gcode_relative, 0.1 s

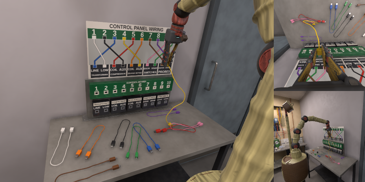R 685 -53 420, 22 2 -98, -12 99 -1, 18. Base. Camera -116 371 612, 87 -28 -40, -27 -96 8

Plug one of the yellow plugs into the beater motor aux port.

G91 G1 X-1.0 Y6.0 Z-27.1 A0.0 B0.0 C0.0 S0.0
